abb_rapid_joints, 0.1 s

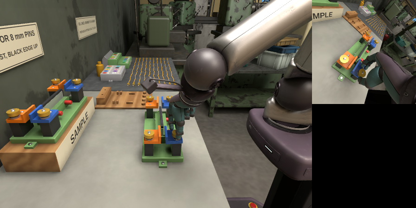R joints -68 25 -48 109 -19 65 115, 430 75 102, 0 1 -100, 10 -99 -1, 32, tips 15 24 124, 24 71 126, 6 70 126, -10 42 57, -22 41 51. Torso joints 625. Base. Camera 502 531 408, -3 -90 -44, -100 2 1
MoveAbsJ [-67.6,24.9,-48.2,109.1,-18.7,64.7,114.6], vmax, fine, tool0;
g_MoveTo 32.0;
Set_thumb [14.7,23.6,124.4];
Set_index [23.8,70.9,126.0];
Set_middle [6.0,70.4,125.6];
Set_ring [-9.6,42.1,56.9];
Set_little [-21.9,41.3,51.4];
Set_torso [624.6];
Set_base [0.0,0.0,0.0];

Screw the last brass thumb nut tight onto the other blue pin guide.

MoveAbsJ [-72.1,11.1,-48.4,122.9,-40.0,43.4,98.6], vmax, fine, tool0;
g_MoveTo 32.5;
Set_thumb [14.9,23.7,124.4];
Set_index [23.8,70.8,125.0];
Set_middle [6.0,70.5,125.1];
Set_ring [-9.6,41.0,62.1];
Set_little [-21.3,39.3,56.7];
Set_base [-0.1,0.1,0.0];
